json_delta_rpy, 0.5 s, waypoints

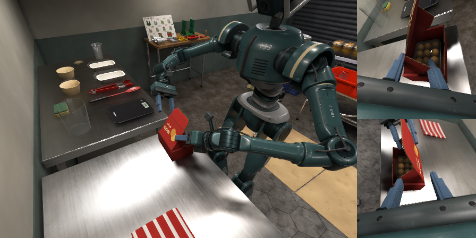R 516 -42 132, 25 81 -54, 89 2 45, 55. L 517 114 89, 37 -80 -47, -81 -2 -59, 44. Base. Camera 781 604 606, -36 -71 -60, -89 45 0

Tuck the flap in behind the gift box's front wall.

{"right": {"position": {"x": 30.2, "y": 64.7, "z": 48.1}, "rotation": {"roll": -5.9, "pitch": 24.8, "yaw": -3.5}}, "left": {"position": {"x": 0.1, "y": 0.4, "z": -0.9}, "rotation": {"roll": 0.0, "pitch": 0.2, "yaw": 0.0}, "grip": 0.38}, "base": {"forward": 0.1, "left": 0.0, "turn_left": 0.0}}
